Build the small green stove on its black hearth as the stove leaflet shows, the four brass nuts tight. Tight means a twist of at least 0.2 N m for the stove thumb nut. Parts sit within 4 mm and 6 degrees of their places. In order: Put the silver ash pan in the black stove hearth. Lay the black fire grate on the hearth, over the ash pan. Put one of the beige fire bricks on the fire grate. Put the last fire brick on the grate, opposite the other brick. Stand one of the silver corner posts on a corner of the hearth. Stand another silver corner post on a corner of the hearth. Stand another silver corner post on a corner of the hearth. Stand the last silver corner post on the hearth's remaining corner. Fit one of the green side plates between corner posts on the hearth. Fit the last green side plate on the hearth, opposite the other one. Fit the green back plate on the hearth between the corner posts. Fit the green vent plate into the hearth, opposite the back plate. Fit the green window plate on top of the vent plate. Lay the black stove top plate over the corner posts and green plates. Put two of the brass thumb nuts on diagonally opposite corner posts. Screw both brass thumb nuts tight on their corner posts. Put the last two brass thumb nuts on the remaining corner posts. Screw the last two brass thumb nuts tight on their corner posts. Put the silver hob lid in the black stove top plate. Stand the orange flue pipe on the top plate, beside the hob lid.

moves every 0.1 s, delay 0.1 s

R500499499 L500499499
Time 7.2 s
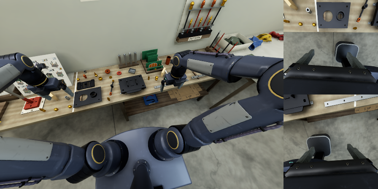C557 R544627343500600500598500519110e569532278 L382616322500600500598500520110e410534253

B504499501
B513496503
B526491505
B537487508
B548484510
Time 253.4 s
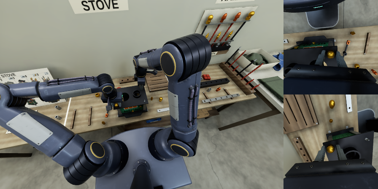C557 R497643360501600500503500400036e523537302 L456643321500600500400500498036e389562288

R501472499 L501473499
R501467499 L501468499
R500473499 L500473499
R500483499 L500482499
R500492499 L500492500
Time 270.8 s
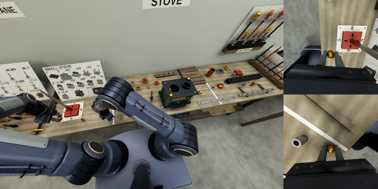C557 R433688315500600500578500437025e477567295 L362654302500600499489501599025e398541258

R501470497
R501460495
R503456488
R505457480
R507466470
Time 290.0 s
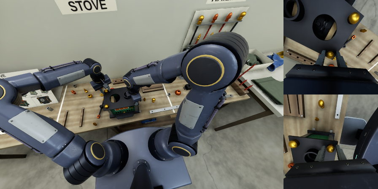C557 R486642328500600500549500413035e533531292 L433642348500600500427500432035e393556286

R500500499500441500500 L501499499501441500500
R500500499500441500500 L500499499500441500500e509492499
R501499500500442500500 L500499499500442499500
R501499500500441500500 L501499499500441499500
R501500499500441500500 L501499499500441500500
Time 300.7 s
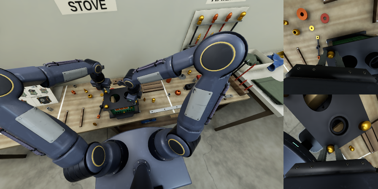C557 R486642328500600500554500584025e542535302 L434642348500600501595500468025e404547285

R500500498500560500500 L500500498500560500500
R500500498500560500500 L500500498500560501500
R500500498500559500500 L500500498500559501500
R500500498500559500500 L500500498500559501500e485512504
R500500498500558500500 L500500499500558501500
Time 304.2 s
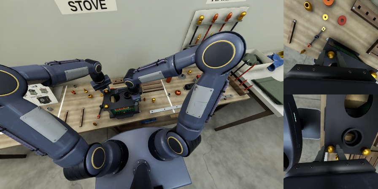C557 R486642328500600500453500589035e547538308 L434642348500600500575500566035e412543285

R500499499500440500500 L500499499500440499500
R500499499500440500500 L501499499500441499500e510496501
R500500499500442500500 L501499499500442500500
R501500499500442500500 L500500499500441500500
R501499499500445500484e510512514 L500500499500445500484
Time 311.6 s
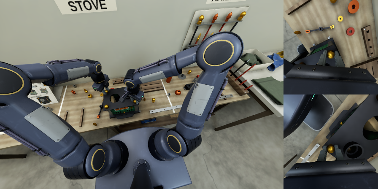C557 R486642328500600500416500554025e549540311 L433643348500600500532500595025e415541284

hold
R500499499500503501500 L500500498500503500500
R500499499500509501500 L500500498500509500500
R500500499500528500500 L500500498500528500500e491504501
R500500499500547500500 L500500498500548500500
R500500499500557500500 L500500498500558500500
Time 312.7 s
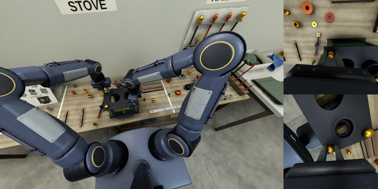C557 R486643328500600500527500596025e543536304 L434643348500600501600500497025e407545285

R500500498500558500500 L500500498499559501500
R500500498499558500500 L500500498500559500500
R500500498499559500500 L500500498500560500500
R500500498500558500500 L500500498500558501500
R500500498500558500500 L500500499500558501500e486512503
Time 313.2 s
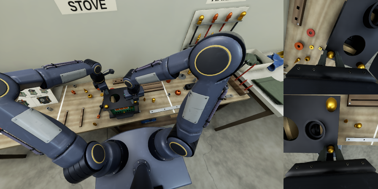C557 R486643328500600500598500518025e538533298 L434643348500600501541501409025e400550285

R500500498500558500500 L499500499500559501500
R499500498500557500500 L499500499500558500500
R499500498500555500500 L500500499500555500500
R500500499500534500500e495499497 L501500498500534500500
R500499499500513500500
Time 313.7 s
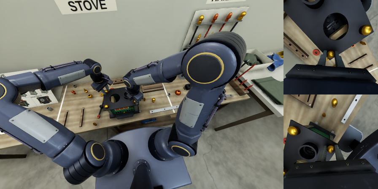C557 R486643328500600500559500419026e532532292 L434643348500600500435500424026e394556287

hold
hold
R501500499500508500500 L500500498500508501500
R501500499500515500500 L500500498500515501500
R501500499500517500500 L500500498500517500500
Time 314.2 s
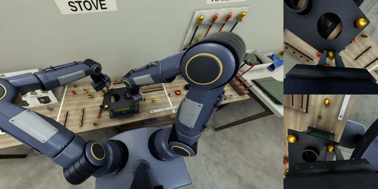C557 R486643328500600500551500414025e532532292 L434643348500600501429500430026e393556287

R500499499500516500500 L500500498500516500500e494507502
R500499499500510500500 L500500498499510500500
hold
L500500499500501500500
hold
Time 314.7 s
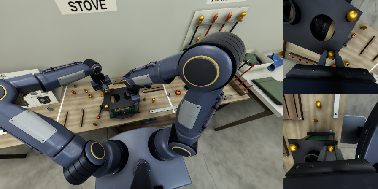C557 R486643328500600500532500405025e531531291 L434643348500600500415500447025e391558287

hold
R501499499500501500511 L500499498500500500511
hold
hold
hold
hold
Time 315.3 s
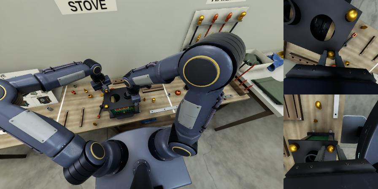C557 R486643328500600500531500405036e531531291 L434643348500600500415500448029e391558287

hold
L501500500
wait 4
R501500499
hold
hold
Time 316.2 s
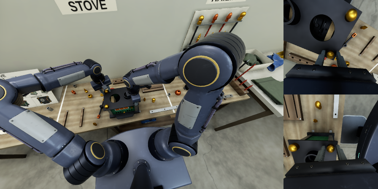C557 R486643328500600500531500405036e531531291 L434643348500600500415500448036e391558287

R501500499
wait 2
R501491500 L500491499
R503483501500499500506 L499482498500498501500
R511479507500497500500 L493478493500491501500
R521481516501494499500 L484480486500483500500
R533490527501491498500 L473487478500473499500
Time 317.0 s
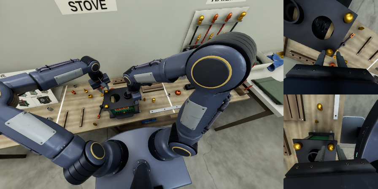C557 R488637330500600500533500405036e535530289 L432637347499600500418500443036e392555283

R543500534501489498500 L464494471500465500500
R548508539502488497500 L458501467500459500500
R547512539502487497500 L457505466500456500500
R546514538502487497500 L456507465500456500500
R548514539502487498500 L455508464500456500500
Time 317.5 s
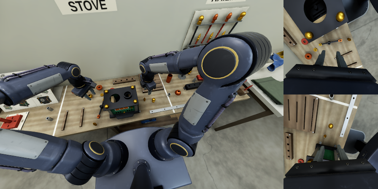C557 R510638348504600503552500414042e543532295 L412635332500600501472501404036e395544262

R548514538502488498500 L456509465500456500500
R547514539503488497500 L458508466499458500500
R547514540503487497500 L461507469499462500500
R547514540503487498500 L466506473500467500500
R546514539503487498500 L474505479500474500500
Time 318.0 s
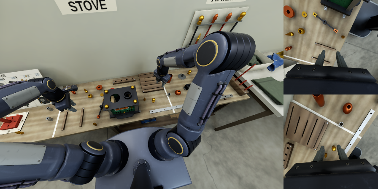C557 R536646370508599507570500429042e548537307 L388640314500600500550500413036e402538249

R546514538503487498500 L480503483500480500500
R547514539503487498500 L486502489500486501500
R546513539503487498500 L493501493500492501500
R545513539503487499500 L497500496
R547514539503487499500 L499499498500499500500
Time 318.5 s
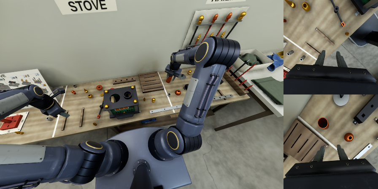C557 R561654391509599514585500448042e557548321 L378642306500600501576501435036e403537247

R547514539503487499500
R546513539504488499500
R545514539504488499500
R544515539504487499500
R541518536503488499500 L500500499
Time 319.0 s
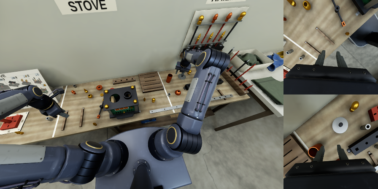C557 R587662412506598520595500470042e570567333 L378642306500600501577501436036e403537247

R534520531503490499500
R526525523503493500500
R517527515502495500500
R508522507
R501514502
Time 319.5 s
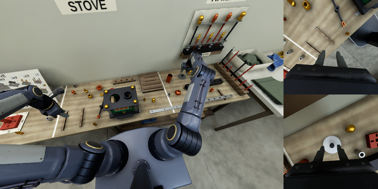C557 R604675427503597525599501486042e578595341 L378642306500600501577501436036e403537247

R499506500
hold
hold
hold
hold
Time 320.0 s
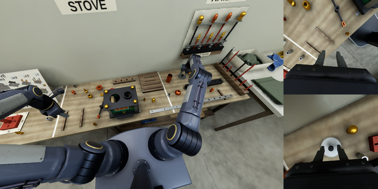C557 R605679428503597525599500487042e578599342 L378642306500600501577501436036e403537247

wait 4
R499498499
hold
hold
R499499499
hold
hold
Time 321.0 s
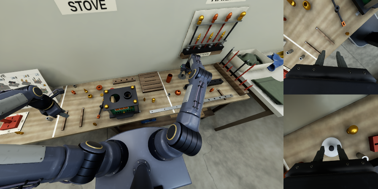C557 R604678428503597525599500487042e578599342 L378642306500600501577501436036e403537247

R500501499
R500502498
R500504498
R501504498
R500505497
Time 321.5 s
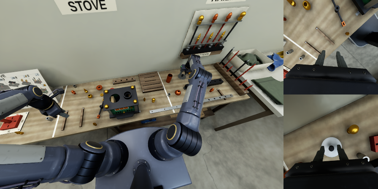C557 R604680428503597525599500487042e578599342 L378642306500600501577501436036e403537247

R500504497
R500504498
R500504499
R500504499
R500504499
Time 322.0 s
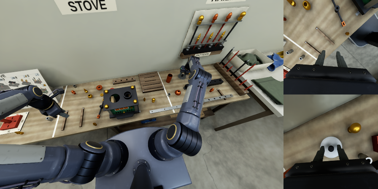C557 R604683427503597525599500487042e578600342 L378642306500600501577501436036e403537247

R500504498
R500503499
R500501499
hold
R500499499501501499460
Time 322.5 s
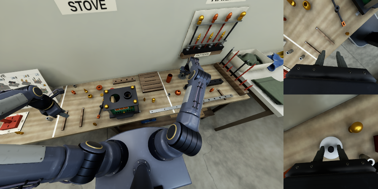C557 R604685427503597525599500487042e578602342 L378642306500600501577501436036e403537247

R500499499500500499460
R500499499500500500460
R500499499500500500466
hold
hold
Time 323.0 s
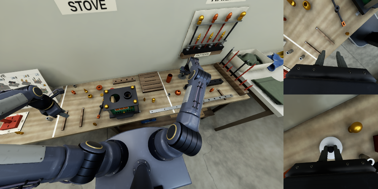C557 R605685427504597525599500486019e578601342 L378642306500600501577501436036e403537247

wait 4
R499490499
R499480499
R500463499
R499451498
R494448496501499500500
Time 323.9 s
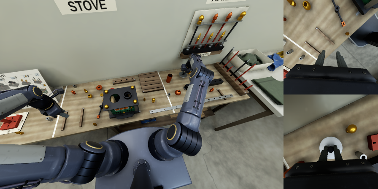C557 R604671427504597525599499486019e578592340 L378642306500600501577501436036e403537247

R489450493500497500500
R481453489500495500500
R474458484500493500500
R464463478500491500500
R455468473500489500500
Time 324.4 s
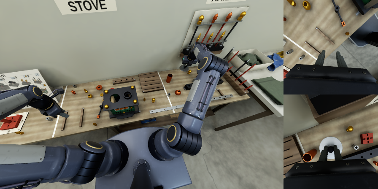C557 R592648420501597526600499497019e574568332 L378642306500600501577501436036e403537247

R448475470500487500500
R446481468500486501500
R445487467500486501500
R445490467500486500500
R444490467499486500500
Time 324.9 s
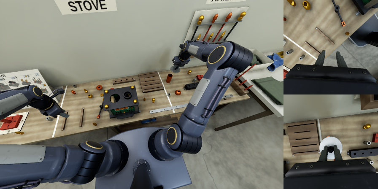C557 R566640405495596526598500520019e570552320 L378642306500600501577501436036e403537247

R445490467499486500500
R444491467500485500500
R444491466500485500500
R445490467500486500500
R446490467500487501500e494492489
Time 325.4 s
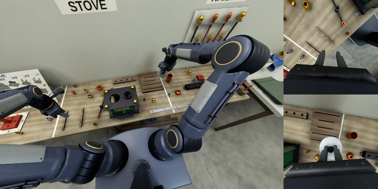C557 R533635386489597523588499548019e563540307 L378642306500600501577501436036e403537247

R446491467500486501500
R445491466499485500500
R444490466499486500500
R446490467500486500500
R446491467500486501500
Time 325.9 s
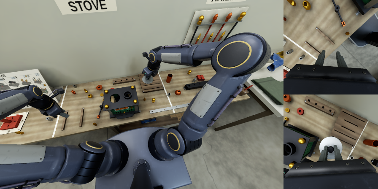C557 R505631370483597519574500567019e559538304 L378642306500600501577501436036e404537247

R446491467500486501500
R445491466500486500500
R447491466500486500500
R446491466500486501500
R446492466500486501500
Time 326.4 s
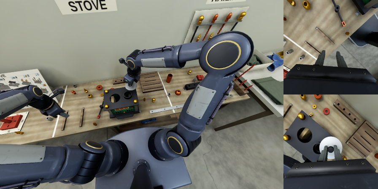C557 R475627352479597514554500584019e549537305 L378642306500600501577501436036e404537247

R449495468500486500500
R453501471500487500500
R465510478500491501500
R477518485500494501500
R491517493
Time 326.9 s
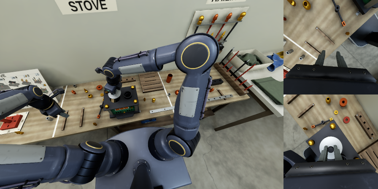C557 R451629337476597509534500594019e534539310 L378642306500600501577501436036e404537247

R499513497
R502506499
R502501499
hold
hold
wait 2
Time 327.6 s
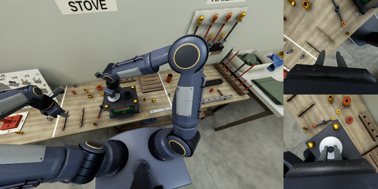C557 R449635336476597509533500594019e530541312 L378642306500600501577501436036e404537247

hold
hold
hold
R502498500
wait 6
R501500499
R502502499500499499500
R502504499
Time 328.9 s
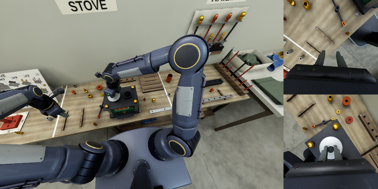C557 R449635336476597509533500594019e530541312 L378642306500600501577501436036e404537247

R502504499
R502504499
R502503500
R501503500
R501504499
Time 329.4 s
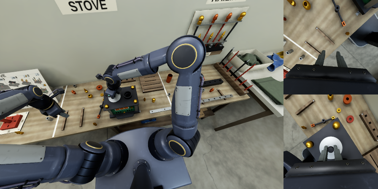C557 R450638337477597508532500595019e529542313 L378642306500600501577501436036e404537247

R501504499
R501503499
R501503499
R501502499
R501501499
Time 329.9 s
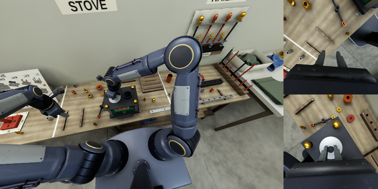C557 R450641337477597508532500595019e528542313 L378642306500600501577501436036e404537247

hold
hold
R501498499
hold
hold
hold
R501499500500500500517
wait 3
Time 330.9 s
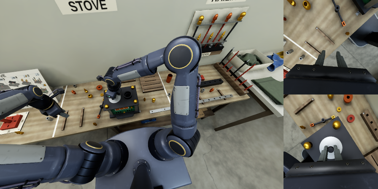C557 R450641337477597508532500595019e527543314 L378642306500600501577501436036e404537247

hold
hold
hold
hold
R502493499
R504485500
